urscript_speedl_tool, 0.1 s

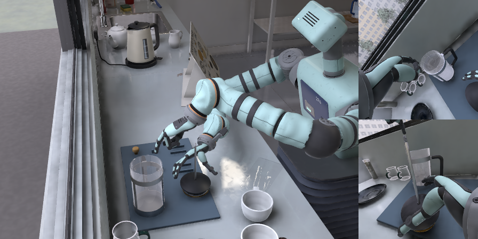R 37 815 984, 9 56 -82, -98 -7 -16, 81, tips 13 -25 95, 17 103 96, 4 104 96. L -24 652 898, 0 100 0, 98 0 22, 0, tips 28 -66 79, 24 -92 102, 5 -34 54. Base. Camera 889, -1 52 85, 100 2 0

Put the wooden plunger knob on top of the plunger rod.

speedl(in_tool([0.052, -0.003, 0.075, 0.16, 0.09, -0.10]), a=5) # right
rq_move(0) # right
set_thumb([0.000, 0.000, 0.000]) # right
set_index([0.000, 0.000, 0.000]) # right
set_middle([0.000, 0.000, 0.000]) # right
speedl(in_tool([0.000, 0.000, 0.000, 0.00, 0.00, 0.00]), a=5) # left
rq_move(255) # left
set_thumb([0.000, 0.000, 0.000]) # left
set_index([0.000, 0.000, 0.000]) # left
set_middle([0.000, 0.000, 0.000]) # left
set_base([-0.009, -0.017, -0.12])
